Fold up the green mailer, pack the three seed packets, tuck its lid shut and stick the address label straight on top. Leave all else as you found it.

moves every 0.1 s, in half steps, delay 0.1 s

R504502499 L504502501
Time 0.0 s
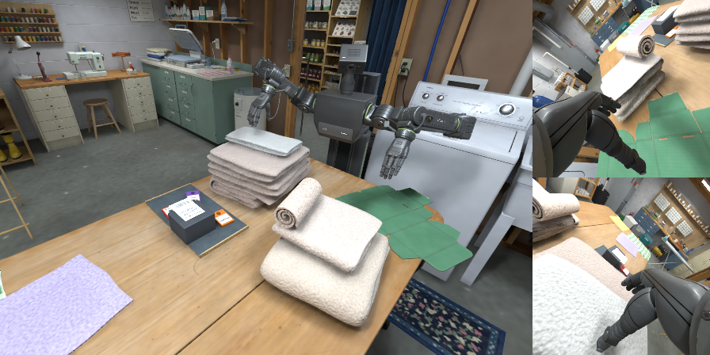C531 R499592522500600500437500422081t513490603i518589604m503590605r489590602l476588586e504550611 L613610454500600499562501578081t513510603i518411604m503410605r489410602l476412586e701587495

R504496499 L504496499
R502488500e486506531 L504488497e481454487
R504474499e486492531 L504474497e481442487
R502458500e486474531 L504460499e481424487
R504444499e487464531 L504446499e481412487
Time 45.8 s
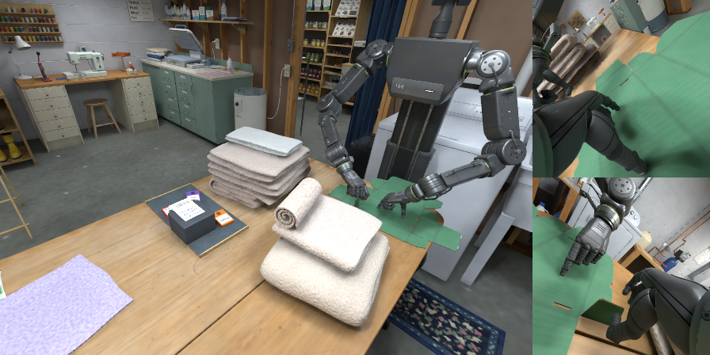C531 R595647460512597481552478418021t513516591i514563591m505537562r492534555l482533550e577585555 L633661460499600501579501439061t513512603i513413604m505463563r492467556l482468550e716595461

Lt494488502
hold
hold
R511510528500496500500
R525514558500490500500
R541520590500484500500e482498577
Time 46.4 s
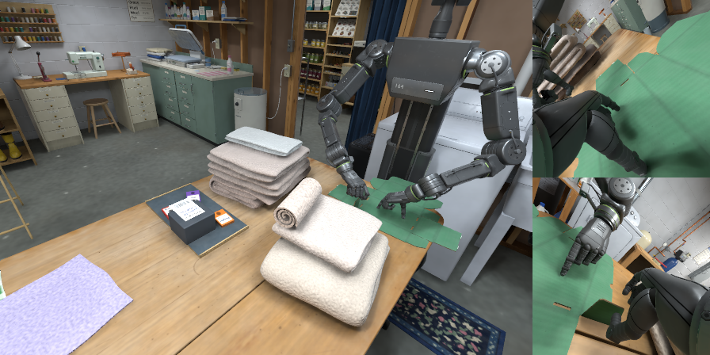C531 R596647460512597481552477418021t513516591i514563591m505537562r492534555l482533550e577585555 L632661460499600501579502439061t513512603i513414604m505463563r492467556l482468550e716595461

R548522605500482500500
R554524614500480498500
R554524616502480498500
R557524618502480498500
R554524616502480500500 Lt494488502
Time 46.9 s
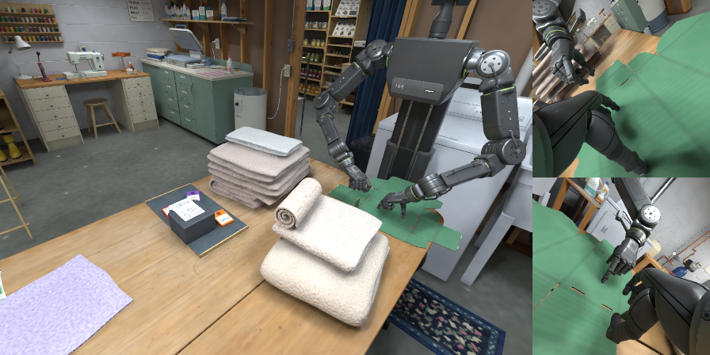C531 R605650480514597482561477424021t513516591i514563591m505537562r492534555l482533550e575585571 L632661460499600501579502439061t513512603i513414604m505463563r492467556l482468550e716595461

R554528612502480500500
R550532603502482500500
R541546578500486498500 Lt494489502
R530558549500490498500
R519564523
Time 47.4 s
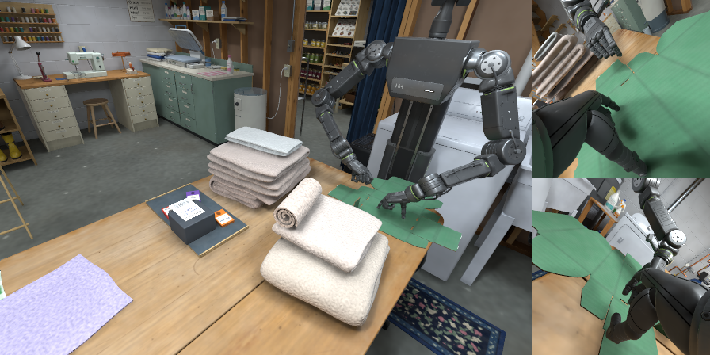C531 R615655502516598484570478432021t513516591i514563591m505537562r492534555l482533550e576585586 L633661460499600501579501439061t512512602i513414604m505463563r492467556l482468550e716595461

R511558506
R511540494
R512524486 Lt494490502
R514514485
R515512483e499504484
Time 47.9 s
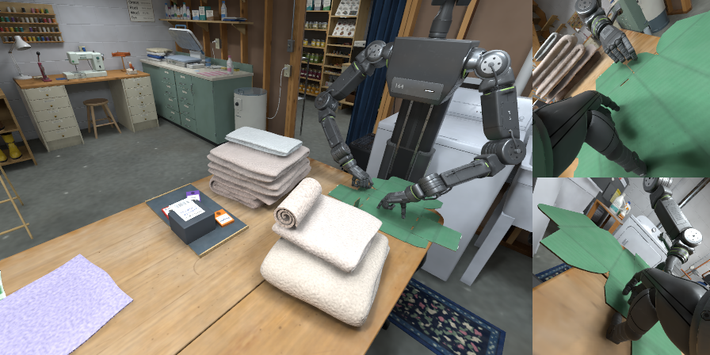C531 R618664504517597485572477434021t513516589i514563591m505537562r492534555l482533550e580588585 L633661460499600501579502439061t512512602i513414604m505463563r492467556l482468550e716595461

R515512483
R515512483t501500502
R514506485t501500502
R512502488 Lt495490502
R510498488
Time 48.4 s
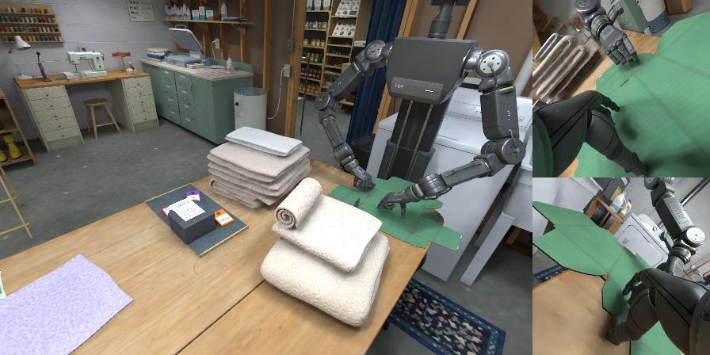C531 R620664503515598485572479434023t513515590i514563591m505537562r492534555l482533550e580588583 L632661460498600501579502439061t511513602i512415604m505463563r492467556l482468550e716595461

R510494490t500503501
R510490490 Lt496491502
R510484490t500506499
R510480488t501508498 Lt497491502
R510474488
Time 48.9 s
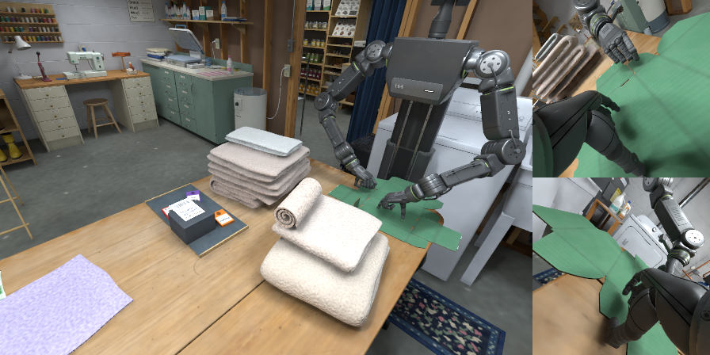C531 R621662502516597485572478434026t514511593i514563591m505537562r492534555l482533550e580588583 L632661460498600501579502439061t510513602i513415605m505463563r492467556l482468550e716595461

R515466483t500509497 Lt500492502
R522458476t500510497 Lt501492502i503510503
R533458467t500511496 Lt502493501
R541464460t500512496 Li503509502
R550476454 Lt503494501
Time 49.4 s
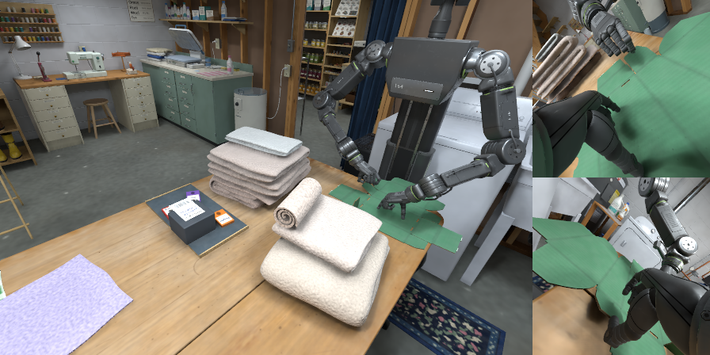C531 R623654500516598485572478434025t515512591i514563591m505537562r492534555l482533550e578587583 L632661460498600501579502438060t508512602i512416605m505463563r492467556l482468550e716595461

R554492449t499509498 Lt504495501
R554510449t499506500 Lt504494502
R550524454t500501503 Lt505495502
R543534459t499494505 Lt506495502i503508502
R538534464t499495503 Lt506495502i503508502
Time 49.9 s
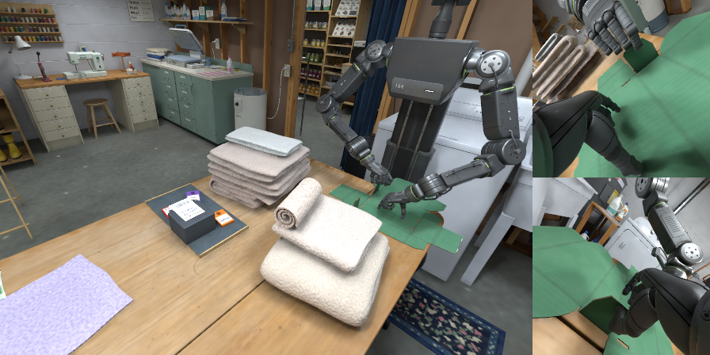C531 R633652492516598485572478434013t514525588i514563591m505537562r492534555l482533550e582591576 L632661459498600501579502438058t509511602i513416605m505463563r492467556l482468550e716595461

R531540470t499494502 Lt507496501
R526548477t500495502
R519554482t500495501 Lt507497500
R512554488 Lt508497501
R505542493
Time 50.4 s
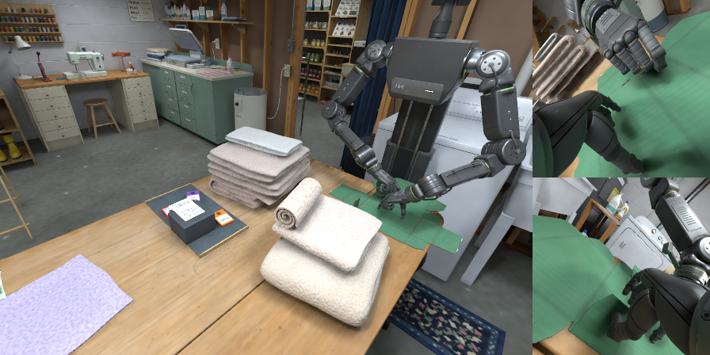C531 R639659486517597485572477434020t513517591i514563591m505537562r492534555l482533550e588595569 L632661459498600501578502438058t510510602i514416605m505463563r492467556l482468550e716595461

Lt509496501
Rt500498502 Lt509496501
Lt510496501i502508502
R504518497t500497503
Lt510496501
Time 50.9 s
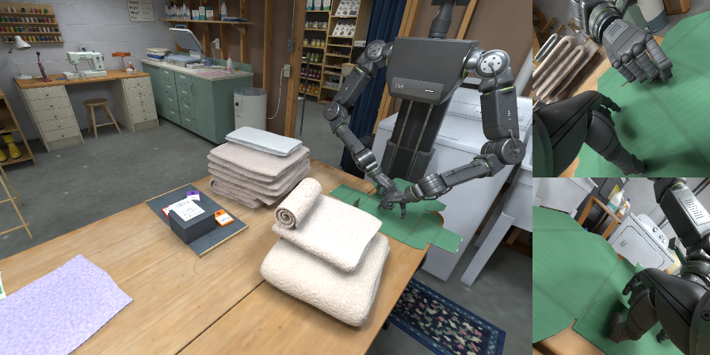C531 R640662485516598485572478434020t513517589i514563591m505537562r492534555l482533550e589595567 L632661459498600501578502438058t511510602i513417605m505463563r492467556l482468550e715595461

Rt500496504
R502512500 Lt511496501i502507501
R500488502
R495460505t500496504 Li502506501
R481440516t500496504 Lt511497501
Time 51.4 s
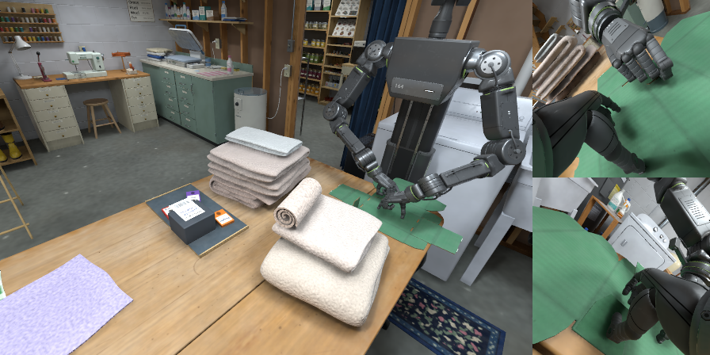C531 R640661485516598485572478434021t513516591i514563591m505537562r492534555l482533550e589595567 L632661459498600501578502438058t512510603i514416605m505463563r492467556l482468550e715595461

R465432529t500498502 Lt510497500
R442438550 Li501508502
R428446562t500502498 Lt510498500
R439462552t500503497 Lt511498500i500509502
Lt510498500
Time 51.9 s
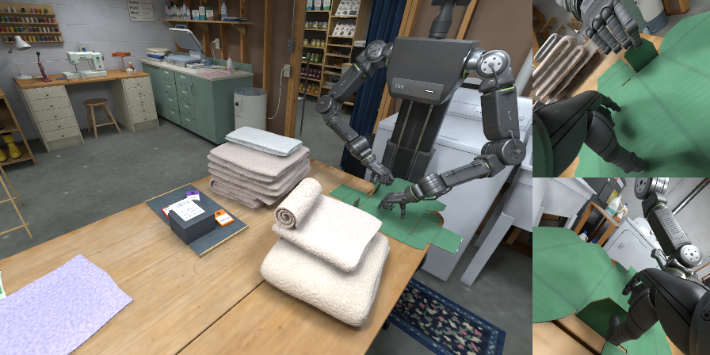C531 R631649493516597485572477434023t513514593i514563591m505537562r492534555l482533550e581590577 L632661459498600501578502437057t513510603i514416605m505463563r492467556l482468550e715595461

hold
hold
Li501507501
Lt509497500
Lt507497501
hold
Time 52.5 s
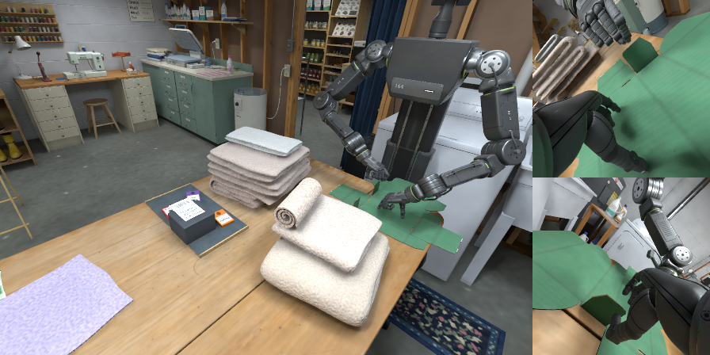C531 R628647496517597485572477434021t513516591i514563591m505537562r492534555l482533550e578587581 L632661459498600501578503437058t516511602i513417605m505463563r492467556l482468550e716595461

R500502502 Lt503496501i501508502
Lt504496501
Lt501496501
hold
Lt499496501
Lt502496501
Lt500496501
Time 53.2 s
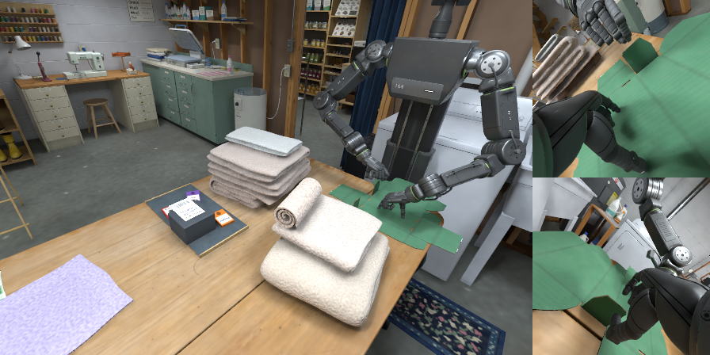C531 R628647496517597485572477434021t513516591i514563591m505537562r492534555l482533550e578587581 L632661460498600501578502438058t514511602i512417605m505463563r492467556l482468550e716595461

Lt502496501i502507502
Lt501496500i502507501
Lt503496500
Lt501497500i502506501
Lt502497501i503507502
hold
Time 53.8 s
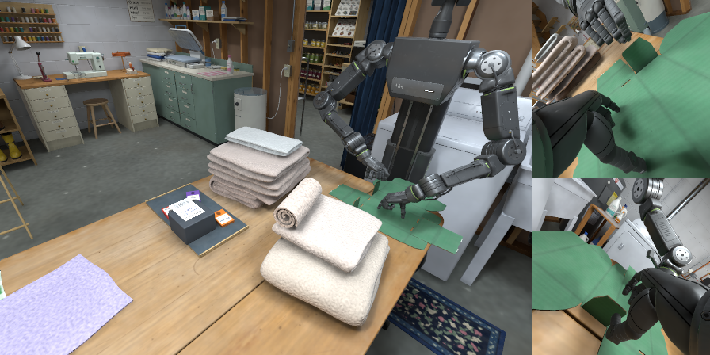C531 R628647496517597485572477434021t513516591i514563591m505537562r492534555l482533550e578587581 L632661459498600501578502438058t514510602i512416605m505463563r492467556l482468550e716595461

Lt501497501i503508502
hold
Lt499496501
Lt502496501
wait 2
Lt501496501
Lt500496502
Lt499496501
Lt502496501
hold
Lt501496501
hold
Lt498496501i503508502
Lt502496502
hold
Lt502497501
Lt501496501
Lt501496501
hold
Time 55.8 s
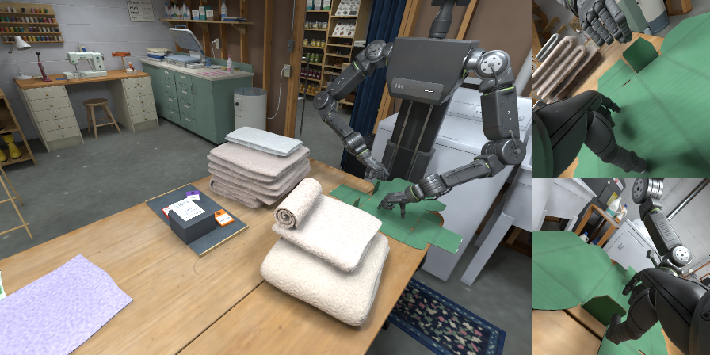C531 R628647496517597485572477434021t513516591i514563591m505537562r492534555l482533550e578587581 L632661459498600501579503438058t514511602i513417605m505463563r492467556l482468550e716595461

Lt500496501
Lt502496501i503507501
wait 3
Li503508502
hold
hold
Lt500496501
Lt502496501
Lt501496501
hold
Lt500496501
Lt498496501
Lt502496501
hold
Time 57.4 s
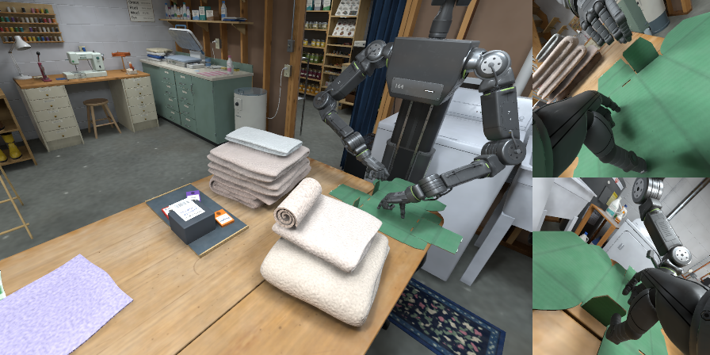C531 R628647496517597485572477434021t513516591i514563591m505537562r492534555l482533550e578587581 L632661459498600502579503438058t514510601i513416605m505463563r492467556l482468550e716595461

Lt501496501
hold
Lt500496501i502508502
Lt498496501
Lt502497501
hold
hold
Lt501496502i503508502
Lt501496501
Lt498496501
Lt502496501
hold
hold
Lt501496501
hold
Lt498496501
Lt502496502
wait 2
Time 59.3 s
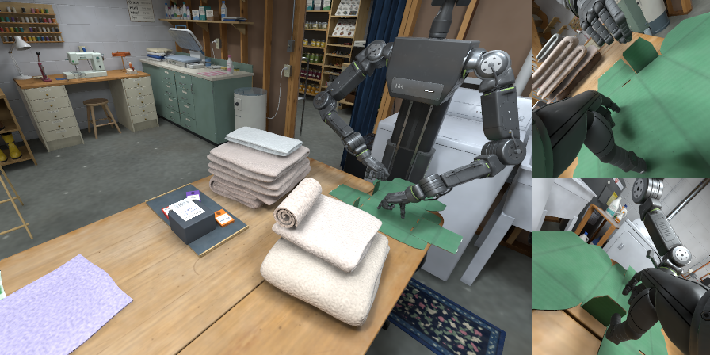C531 R628647496517597485572477434021t513516591i514563591m505537562r492534555l482533550e578587581 L632661459498600502579503438058t514510602i513417605m505463563r492467556l482468550e716595461

Lt501496501
Rt500498500i499503500 L507526503t499496501
Rt499492501i498508502 L510506500t501496501
Rt499487507i498513508 L518478497499500496500t499496501
Rt499485511i499516513 L545464477502498502500t502497501
R500502500t499483511i500516510 L575456453505496507500
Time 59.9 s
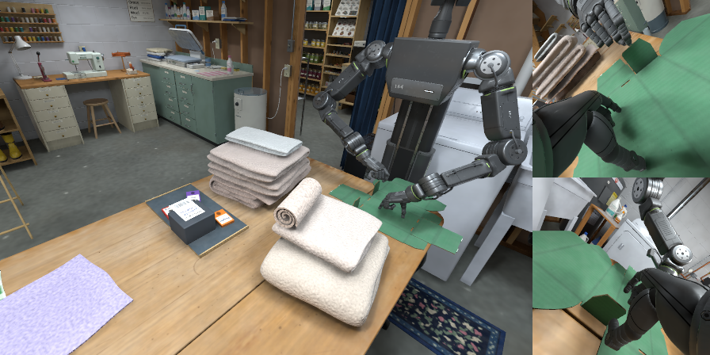C531 R628647496517597485572477434035t513507595i512573597m505537562r492534555l482533550e578587581 L633660459499600501579501438053t514508603i515421607m505463563r492467556l482468550e717595461

R492492481505506505500t503485506i501512504 L604462434508496513500t501503500i499493498
R481482455510512510500t502491502 L622474422511496514500t499503500i498488497
R473474422515516515500t500497500 L627482415511496516500t497503500
R473472399517516517500t498499500i500501500 L628488411511494516500i498493498
R487476386517514517500t499499500i500501500 L628488411511494516500
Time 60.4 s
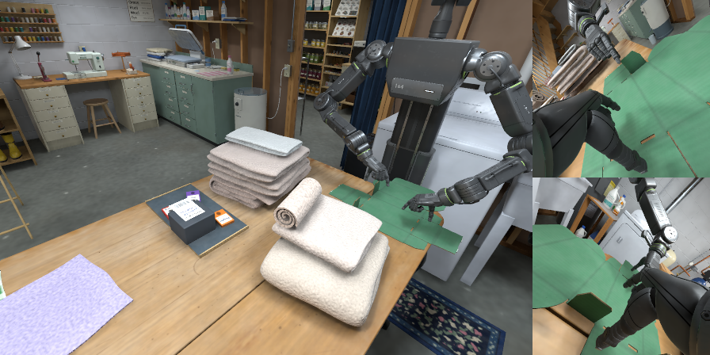C531 R625644488511599489569484429059t514491604i513588604m505537562r492534555l482533550e578588577 L653654446491599507580512441060t514511603i514413604m505463563r492467556l482468550e733586457

R504484381515510515500 L626490413511494514500
R520492388513506514500 L614504424508496513500
R526498399510504512500 L596522437508496511500
R523502428 L564542460505498507500
R513502459503500506500 L533554482
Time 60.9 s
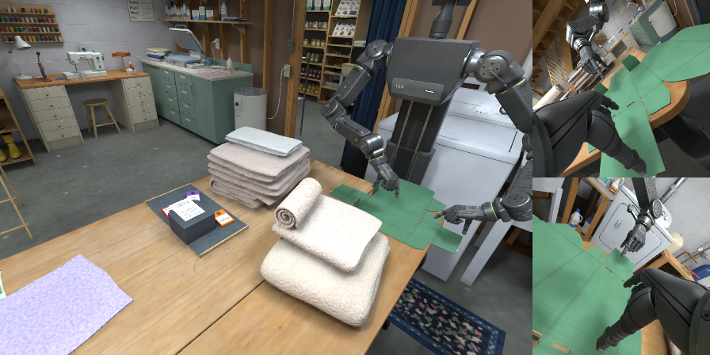C531 R626642467502600499566498424061t513490603i513589604m505537562r492534555l482533550e583590554 L675654431481597513580523445061t513511603i513411604m505463563r492467556l482468550e742580457

R505502485 L506546501
R502502498500500500500 L490530514
L485512519
L483504517
L486502515
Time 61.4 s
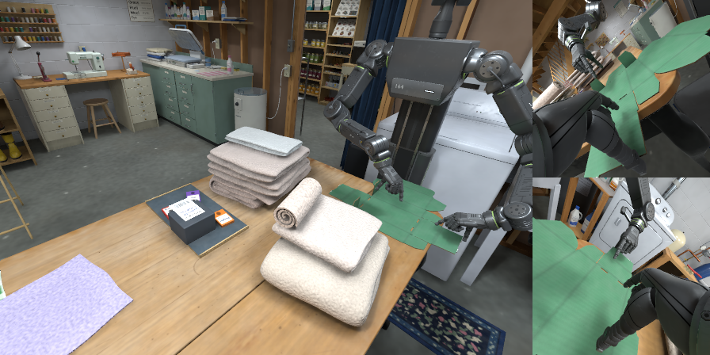C531 R627642463500600500565500424061t513490603i513589604m505537562r492534555l482533550e586589548 L676660431480597514580524445062t513511603i513411604m505463563r492467556l482468550e738583458

L488504512
L495502507
L504498499
L507482495
L507464495
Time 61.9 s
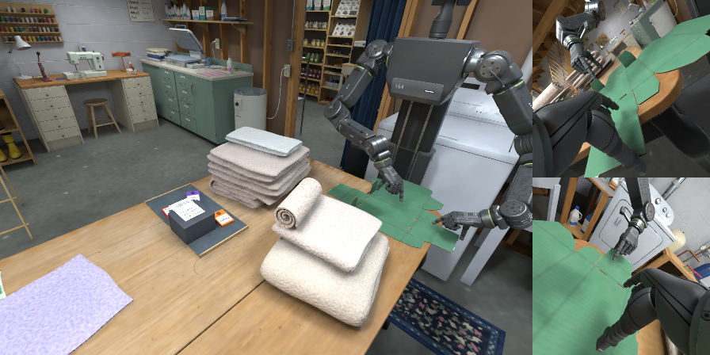C531 R627642463500600500565500424061t513490603i513589604m505537562r492534555l482533550e586589548 L675660432480597514580524445062t513511603i513411604m505463563r492467556l482468550e738584458

L500444502
L492434510
L490444512
L492466510
hold
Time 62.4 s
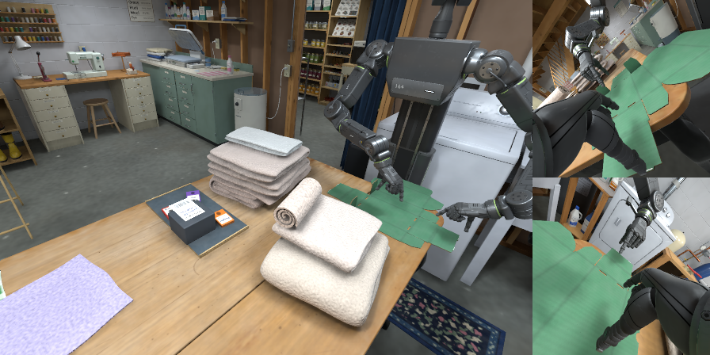C531 R627642463500600500565500424061t513490603i513589604m505537562r492534555l482533550e586589548 L675649432481597514580524445062t513511603i513411604m505463563r492467556l482468550e744578457

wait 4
R501500504
hold
hold
hold
R499530504 L502512532500506500500t500496501i500504501
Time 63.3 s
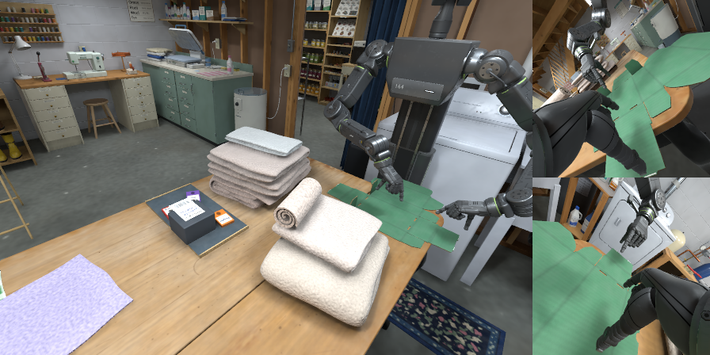C531 R628642463500600500565500424061t513490603i513589604m505537562r492534555l482533550e586589548 L674648433480597514580524445062t513511603i513411604m505463563r492467556l482468550e745578457

R501558504 L506522564498514500500t500491501i500509500
R501584504 L507534592498520498500t500489497i500513495
R501590504 L506542599498520498500t500487490i500515487
R500586502 L503554583500516498500t500488487i500512488
R500576502 L499564561500512498500t500490489i501510492
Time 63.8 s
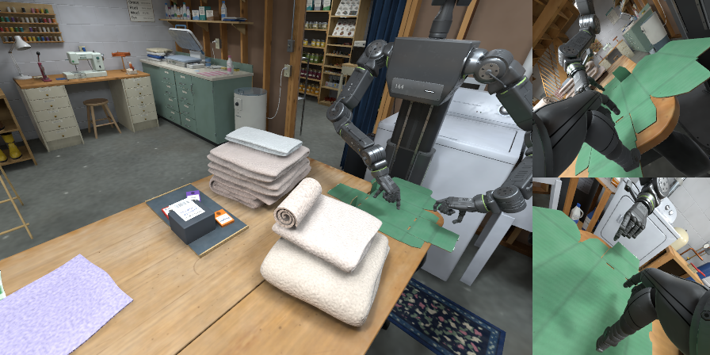C531 R628653463501600501565500424061t513490603i513589604m505537562r492534555l482533550e589591548 L676654446482597515575523437038t513496599i513428596m505463563r492467556l482468550e747579461

R500562502 L494564536t500491495i500502499
R498548502 L493556520t500496500i501505498m500500499r500499499l500500499
R500530502 L496538509t500500499i500502499l500499500
R499524504 Lt500497499i500504499
Rt500502501 Lt500494498i500505499r500500499l500500499
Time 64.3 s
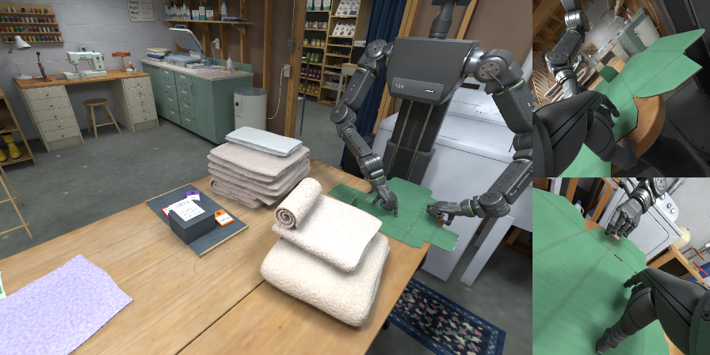C531 R628662463501600500565499424063t513488603i512589604m505537562r492534555l482533550e593593546 L675663452484597515572523434026t513488591i513436591m505463562r492466555l482467550e743584465

Rt500503501i501500500 Lt502487497i502511496m500500497r500500497l500500498
Lt503482496i503515494l501500498
Rt501504501i502500500 Lt502487497i502511496l501499498
Lt501507502i498491504m500500503r500500502l500500501
Rt501505502 Lt500513503i498488505m500501503r500500502
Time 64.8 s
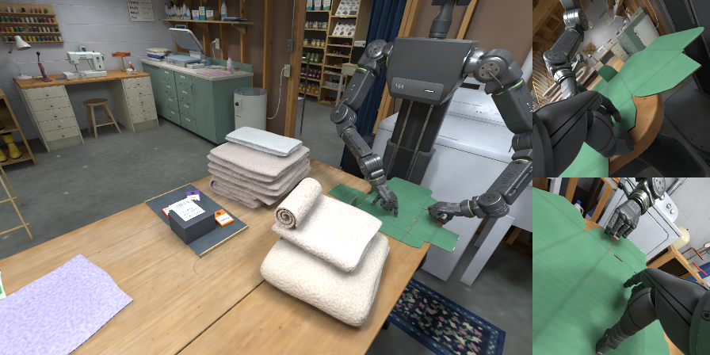C531 R628662463501600499565499424064t512487602i512589604m505537562r492534555l482533550e593593546 L675664452484598515572522434002t514472587i516451586m505463559r492466553l482466548e742585465

Lt500516504i498488504m500500503l500501502
Rt500506502 Lt499513502r500500501
Rt500506502 L502506498t499510502r500500501
Rt500506502
Rt501507502i502498500 L496508501t501509501
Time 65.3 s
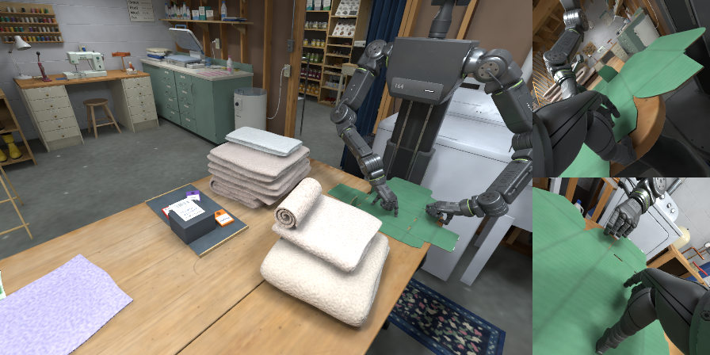C531 R628662463500600500565499424063t513488603i513590603m505537562r492534555l482533550e593593546 L674663452484598515572522434021t514484591i514437591m505463563r492466555l482467550e743585465

Ri502497501 L491508506t501508501
Ri502496501 L488510510
Rt500508502i501494502 L486510513
Ri501492503 L486512513502500502500t500503500
Rt500509503i502490503 L488512512t500500499
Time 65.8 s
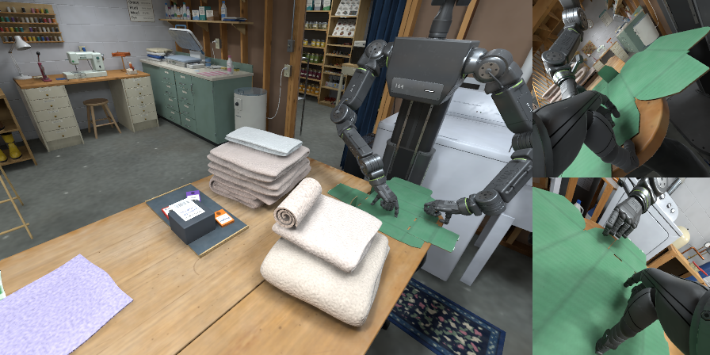C531 R628662463501600499565499424064t513487602i513589603m505537562r492534555l482533550e593593546 L673663454484598514572521434028t514491591i514437591m505463563r492466555l482467550e743585465

Ri502489504 L490506510t500498499
R497524505502498502500t500510503i502488503 L493500507t501496499
Rt501510503i502487503 L495496505
Rt500511503 L495490505
R497524507 L493486507
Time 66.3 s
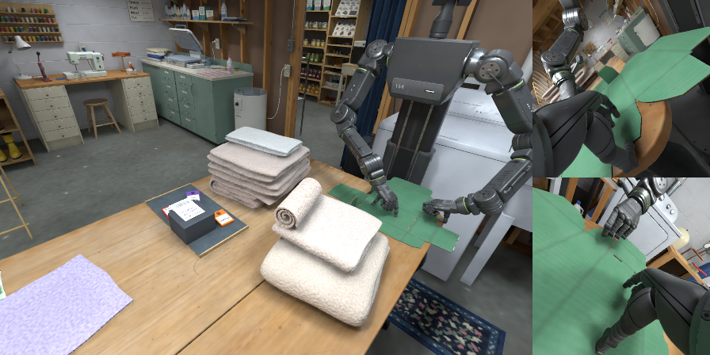C531 R628661463501600499566498424063t513487602i513588604m505537562r492534555l482533550e593593546 L672663454484598515572522434028t514491591i514437591m505463563r492466555l482467550e743585465

Rt500512503 L491482508
Rt500513504 L490478510
L488474510t502496499
Rt500514504i502488503 L483466515
L476460523t501496499
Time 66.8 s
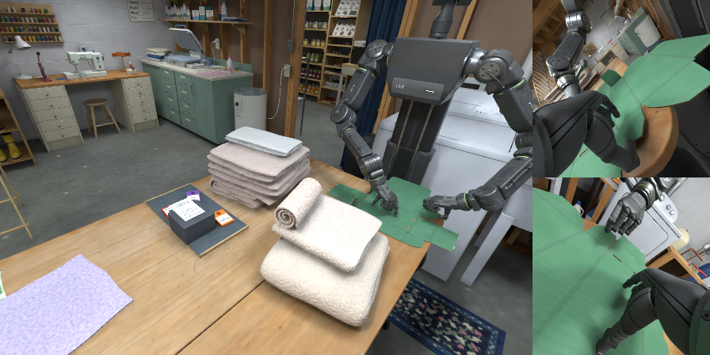C531 R628661463501600499566498425063t512487602i513587604m505537562r492534555l482533550e593593546 L671658455484597515572522434028t516491592i514437591m505463563r492466555l482467550e745583465

Rt501515504 L467458533
L460462538e508486490
Rt502515504 L453476543
Rt503515504 L450490548
Rt503516504 L449508552t499496500
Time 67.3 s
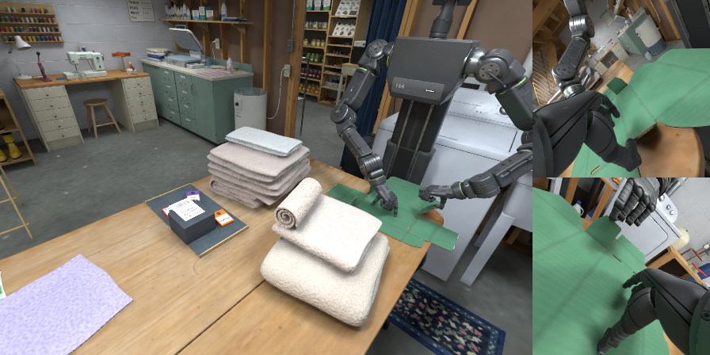C531 R628661463501600498566498425062t511488603i513587604m505537562r492534555l482533550e593593546 L666649460484598514572521434027t518490591i514437591m505463563r492466555l482467550e747580463

L449526552t498498500
Rt504516504 L454542545
L460550536
Rt505516504 L467544529
L474546525
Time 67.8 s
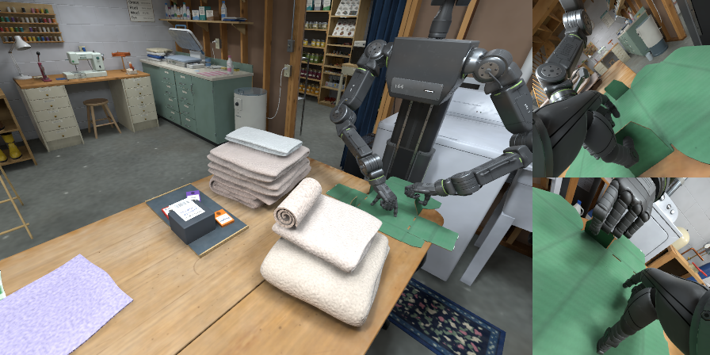C531 R627661463501600499566499425061t512488603i514588604m505537562r492534555l482533550e593593546 L657654470484597515572522434024t515486590i514437591m505463563r492466555l482467550e742586466

L481552518t499499500
L488552510
Ri501488503 L493542505
hold
hold
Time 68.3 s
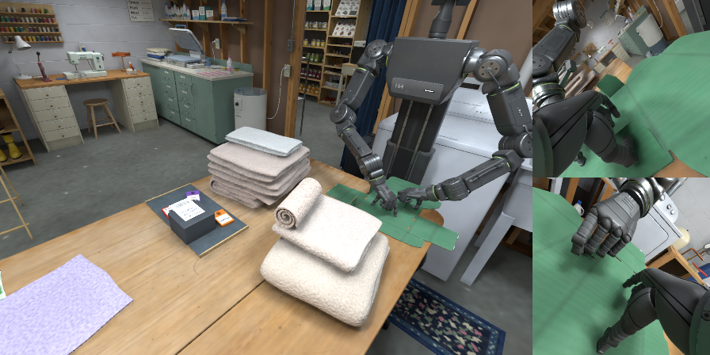C531 R628661463501600499566499425061t512488603i513588604m505537562r492534555l482533550e593593546 L654662472483597515572523435022t515485590i514437591m505463563r492466555l482467550e737591469

Rt505516504 Lt499501501
hold
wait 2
Rt506516504 L498508500
L502484498
L505456493
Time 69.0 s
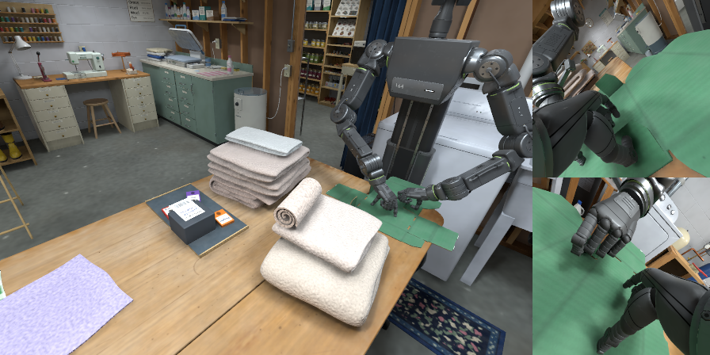C531 R628661463501600499566499425061t512488603i513587604m505537562r492534555l482533550e593593546 L654662472484598514572521435022t514485590i514437591m505463563r492466555l482467550e737591469

L517436481
Rt506516504 L533432467
L555440447
Ri500488503 L567448433t500498500
L556464443
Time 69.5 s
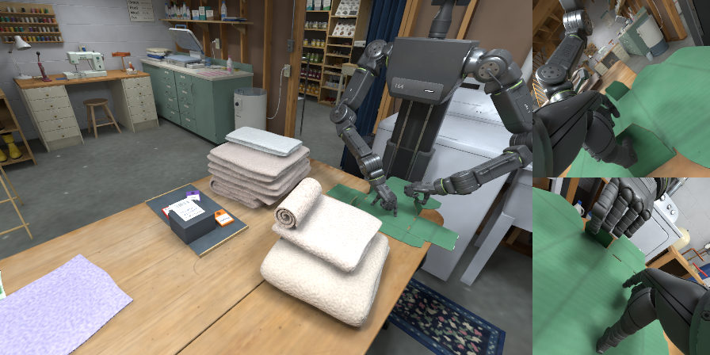C531 R627661463501600499566499425061t512489603i513588604m505537562r492534555l482533550e593593546 L658651469483597515572523435023t514486591i514437591m505463563r492466555l482467550e743585465

L534480465
hold
hold
L502502498
hold
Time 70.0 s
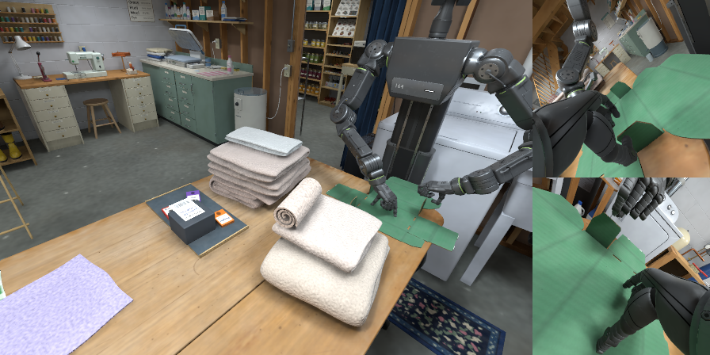C531 R628661463501600499566499425061t512488603i513587604m505537562r492534555l482533550e593593546 L665646462483597515572523435021t514484590i514437591m505463563r492466555l482467550e748579462

L499502496
L487508476500496500500
Ri500489502 L474512446500490500500
Rt506516504 L458518416500486500500
L448520398500482500500
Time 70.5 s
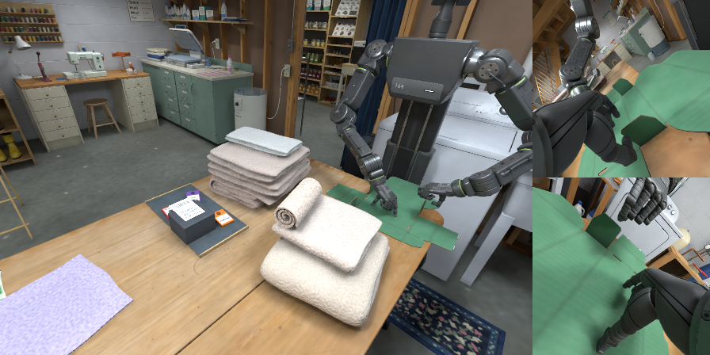C531 R628661463501600499566499425061t512488603i513587604m505537562r492534555l482533550e593593546 L663647457483597515574523437021t514484590i514437591m505463563r492466555l482467550e747580462

L444522386500480500500
Ri501488503 L441522383500480500500
L441522383500480500500
L441522383498480500500
L442524387498480500500
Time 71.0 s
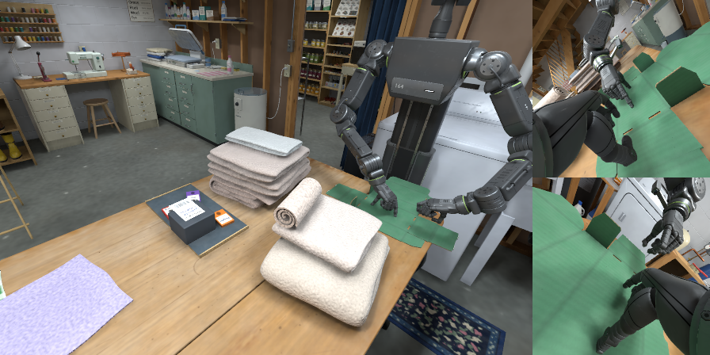C531 R628661463501600499566499425061t512488603i513587604m505537562r492534555l482533550e593593546 L652651435481597514581523447021t514484590i514437591m505463563r492466555l482467550e732586457

Rt506517504 L445528392498480500500
L454540415498484500500
L465556444498488498500
Rt506517504 L476562472
L486560490
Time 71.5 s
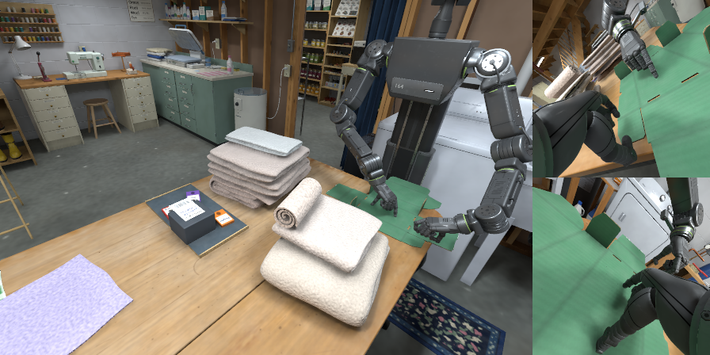C531 R627661463501600499566499425061t513488603i513587604m505537562r492534555l482533550e593593546 L643658418479597511587524456021t514484590i514437591m505463563r492466555l482467550e713588451

L488544502
Ri500488502 L487526508
L486512511
L484508513
Ri500488503 L484508513
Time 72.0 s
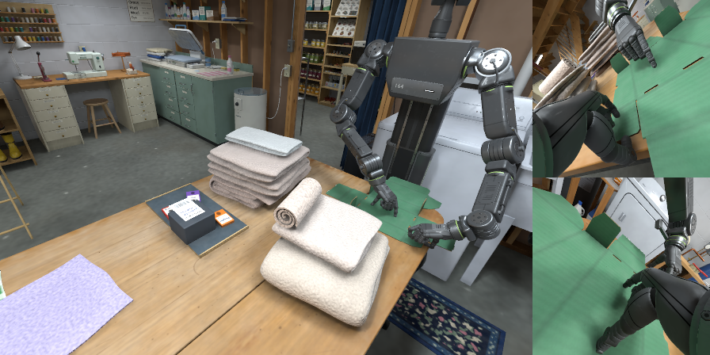C531 R628661463501600499566499425061t513488603i513588604m505537562r492534555l482533550e593593546 L640664418480597510587522456021t513484590i514437591m505463563r492466555l482467550e705590451

L484508513t500499501
Ri500488503 L486504513
Rt506518504 L488500512t501496500
L488496510
L489492508t503494499
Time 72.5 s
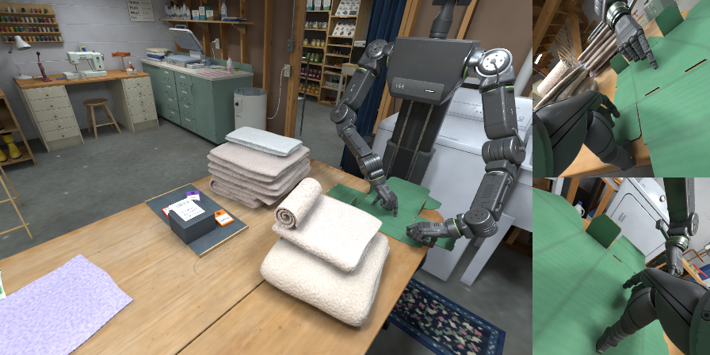C531 R628661463501600499566498425061t513489603i512586604m505537562r492534555l482533550e593593546 L640663419481598509587522456025t511488592i514437591m505463563r492466555l482467550e706590452

L489488508t504492498
L489482508t504491497
L490480510t504489496
L486476513t505488496
L481470520t505488495
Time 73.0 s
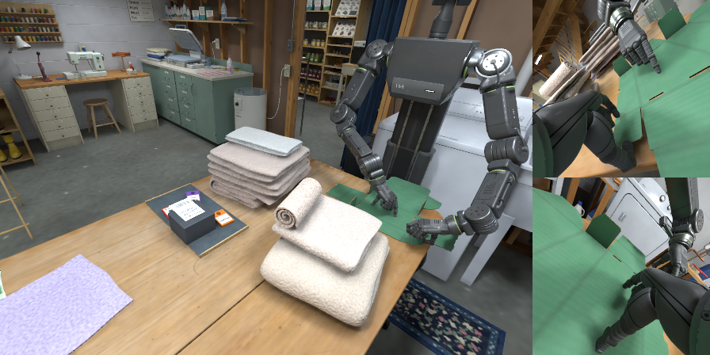C531 R628661463501600499566498425061t514489603i513586604m505537562r492534555l482533550e593593546 L639660420480598509587522456026t512489592i514437591m505463563r492466555l482467550e708590452

Rt504517504 L474462525
Rt503517504 L466462535t506490497e528496499
Ri501490502 L457466541
Rt502517504 L454480545
L452494548
